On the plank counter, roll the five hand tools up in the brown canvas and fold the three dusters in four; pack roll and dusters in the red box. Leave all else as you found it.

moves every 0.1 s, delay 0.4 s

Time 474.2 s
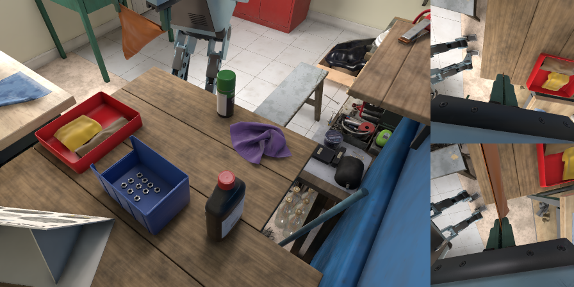C549 R412619512508599494440500420003e346588556 L458618478491599506440500420002e538566494

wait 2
R499500501
R498500501
R497500502
R497500502
R497500502
hold
R498500502
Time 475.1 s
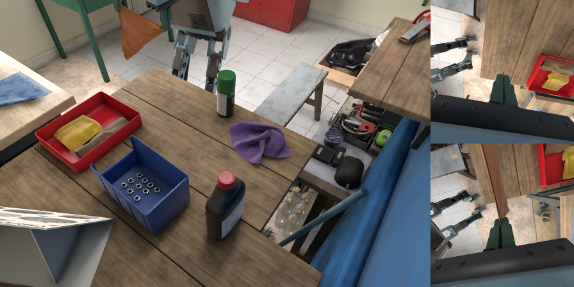C549 R411619513508599494440500420003e345588556 L458618478491599506440500420002e538566494

hold
hold
hold
hold
hold
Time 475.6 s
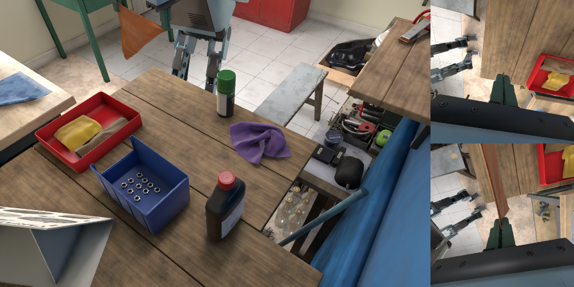C549 R410619514508599494440500420003e344588557 L458618478491599506440500420002e538566494

hold
R498499501
hold
R498500502
R498500502
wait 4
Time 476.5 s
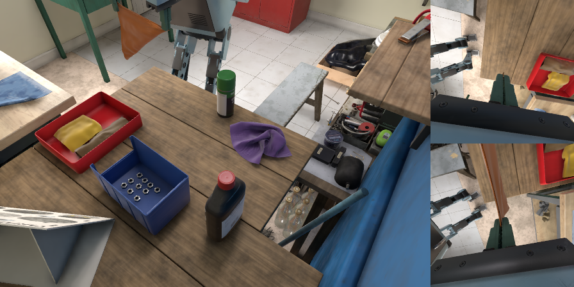C549 R410619514508599494440500420003e344588558 L458618478491599506440500420002e538566494

hold
R501500499500500501490
R502500498
R503500498
R503500498
R503500498
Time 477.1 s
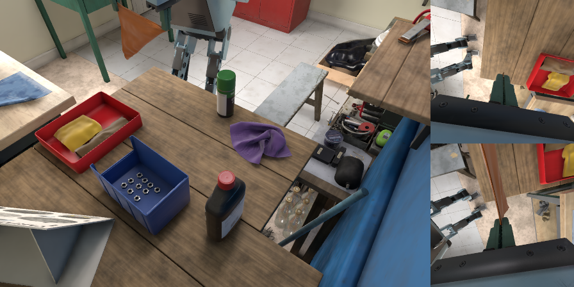C549 R409619514508599494440500420003e344588558 L458618478491599506440500420002e538566494

R502500498
hold
hold
hold
hold
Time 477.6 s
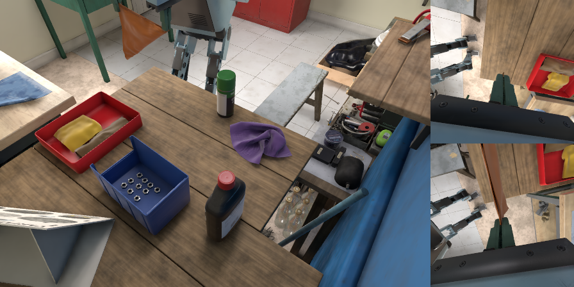C549 R411619513507600494440499420002e345588556 L458618478492599506440500420002e538566494

hold
hold
hold
R500501493 L499502493
R499503485 L498504485
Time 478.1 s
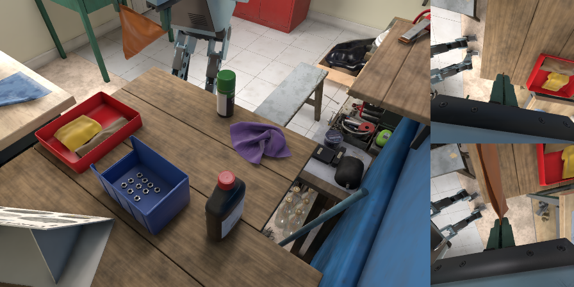C549 R411619513507600494440499420002e345588556 L458618478492599506440500420002e538566494

R498505477 L497506478
R498506473500500499500 L497506474
R498506472 L497507472
R498507471500500500500 L497507472
R497509473 L496509474
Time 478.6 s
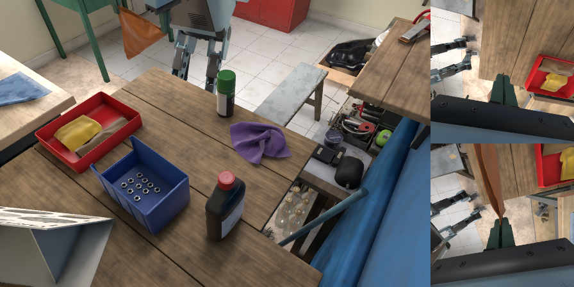C549 R411619509508600494440500420002e346588555 L457619474491599506440500420002e537567493

R497512475 L496512475
R497516477 L496517478e487508495
R497520480e506506494 L497521480
R499524485499500500500 L499523485
R501526490497500501500 L501525491499500500500
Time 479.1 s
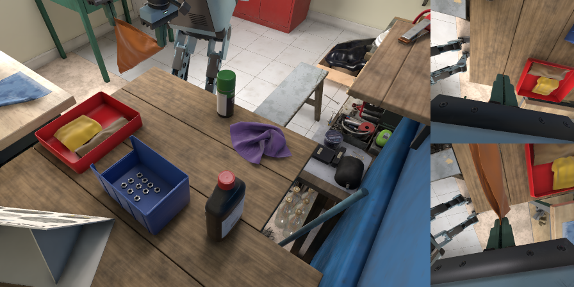C549 R409624494508600495440501420002e352591549 L456624459492599506440500420002e531571490

R503527497496500503500 L503525498498500501500
R505526504494500504500 L505524504497500502500
R507526508493500505500 L507523507496500503500
R507526509494500505500 L507524508497500503500
R507525509494500504500 L507523509497500503500e515506500
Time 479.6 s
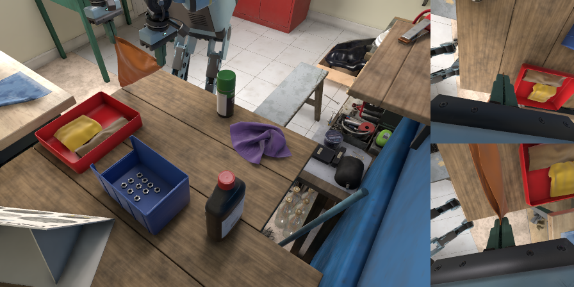C549 R409636486507599492440498420002e355596546 L455636451492600505440499420002e527577487

R507526509494500504500 L507523509497500502500e514504501
R507525509494500504500 L507522509497500502500e513505501
R507525509494500505500 L508523509497500502500e514507501
R508525510494500505500 L508522510497500503500e514508501
R509523510493500505500 L508520511497500503500e515506502
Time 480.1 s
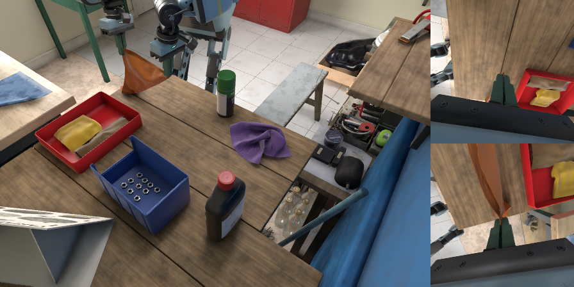C549 R412650490499598481441484421002e353602547 L459649455487599499440491420002e535582486

R509523512493500505500 L509520512497500502500e513506502
R509522513493500505500e507507495 L509519512497500502500e513505502
R510522514492500506500 L510518512497500502500
R510520513492500506500 L510516513497500502500
R510521514493501506500 L510517513497500502500
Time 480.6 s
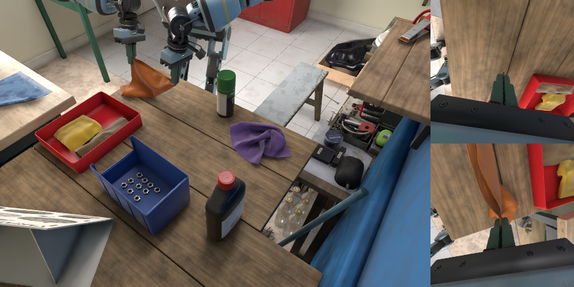C549 R417663495490595469443469424002e353608547 L463660461482598494441484421002e543585487

R510520514493501506500 L510516513497500502500
R511520514492500506500 L510516513497500502500
R511520514492500505500 L510516513497500503500
R509518513493500505500e510510495 L509515513497500502500e516517504
R508516511494500505500e517511493 L508512511498500502500
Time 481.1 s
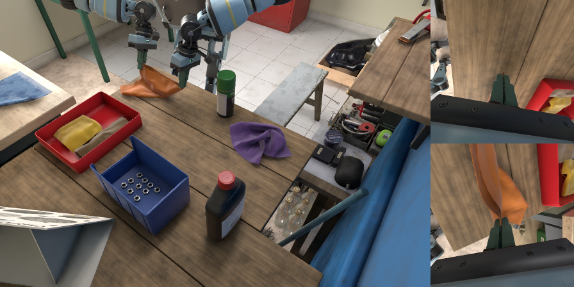C549 R422675503480588456447453429002e358613543 L468670468479597488442478422002e550588489

R507512508496500504500 L506509507498500501500
R504510506498500503500 L505508506499500501500
R501502502498500501500 L502502503
R501501501
hold
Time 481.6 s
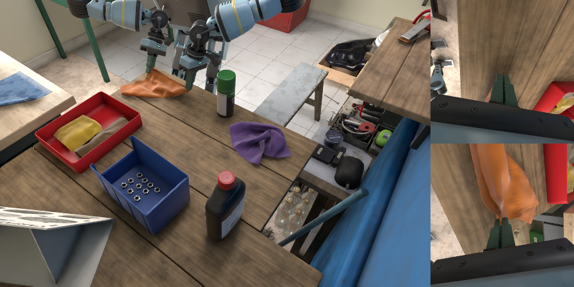C549 R427684509472579446452440436002e367620539 L473677474475595484443472423002e557595490

R500500500
hold
hold
R499499499500500500510
R498498498500500500512
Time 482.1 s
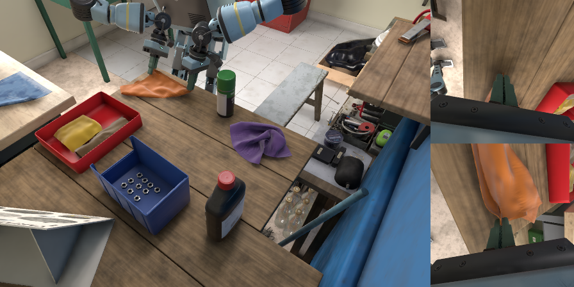C549 R428685510471578444453437438002e370622538 L474679475474595483443471423002e559596491

R498497498
R499497499
R501496501
R502495503
hold
R500499501
hold
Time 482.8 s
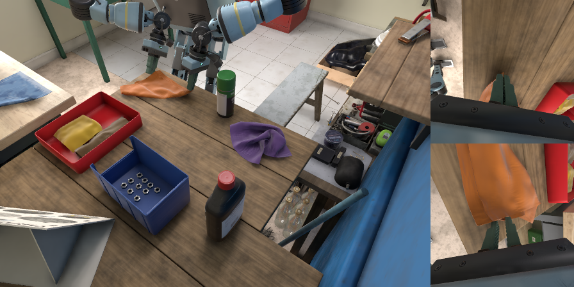C549 R427684510471578444453438437014e369622539 L474679475474595483443471423002e559596491

hold
R503498505502500499504
R506495509504500498508
R507493510507497497500
R506493508509494497500
R504494505509491498500
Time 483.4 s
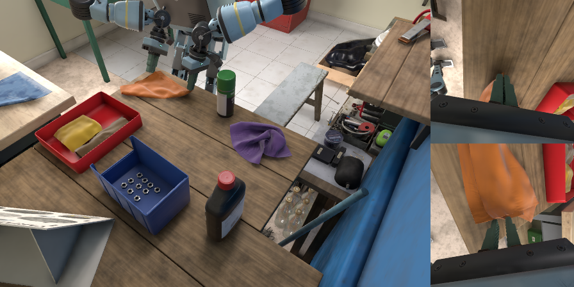C549 R428683511471578444453437438014e369621538 L474679475474595483443471423002e559596491

R502496502510488499500
R501496500510487499500
R500495499509488499503
R501495499509487499500
R501496499510487500500
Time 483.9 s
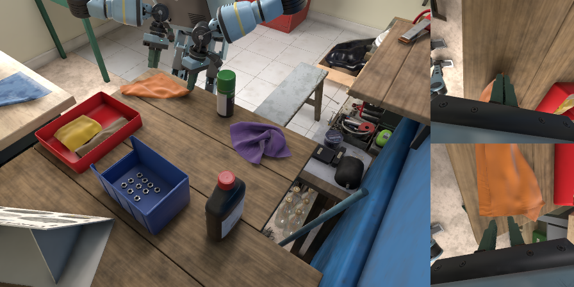C549 R431680515479585452456448427022e367619539 L474679475474595483443471423002e559596491

R500496499510487500500e493489503
R500495499509488499500e493489503
R500495499509488499500
R500496499510487499503
R500495499510487499500
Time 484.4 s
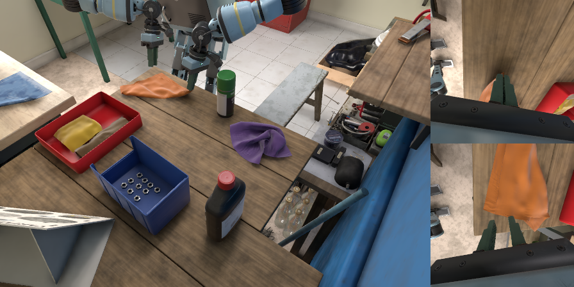C549 R431677515490593465476463410025e361614542 L474679475474595483443471423002e559596491

R500495499509488499500
R499496499508489500500
R499496500507490500500
R500497500506492500500
R500498500504495500500
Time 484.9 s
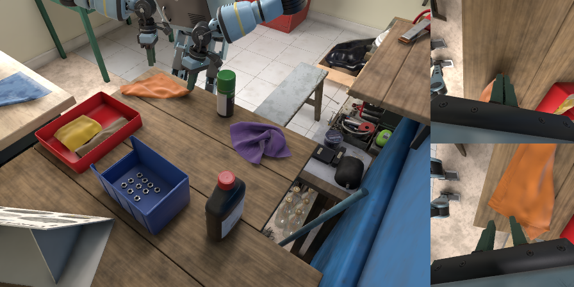C549 R431675514498598481498481402028e358610543 L474678475474595483443471423002e559596491

R500499500502498500500
hold
hold
R500502499500503500500
R501505498500507500500
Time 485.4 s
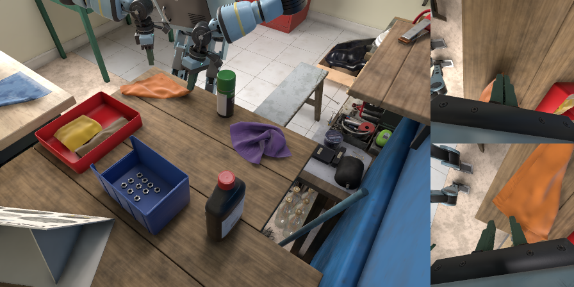C549 R431673514501600493514493401028e358609543 L474679475474595483443471423002e559596491

R501507497500510500500
R502508497500512500500
R502509497500513500500
R502509497500513500500
R501509496500513499500e504503498
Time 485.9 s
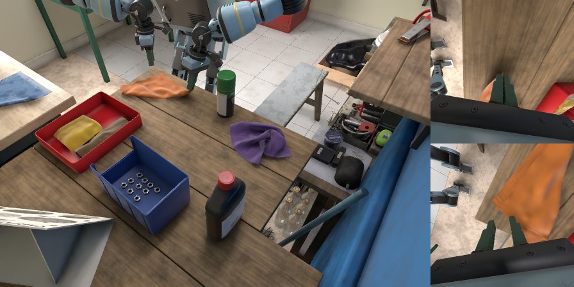C549 R431674514500600493509493401028e359609543 L474679475474595483443471423002e559596491

R501509496500513499500
R501510497500511500500
R501512498500507500500
R501512499
R501512499500501500500
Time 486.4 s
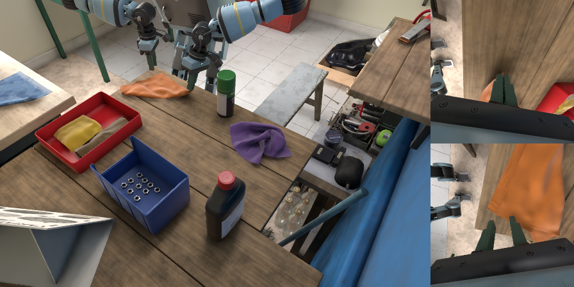C549 R432679512499600494486494401028e361612541 L474679475474595483443471423002e559596491

R500509499
R500506500
R500503500
hold
hold
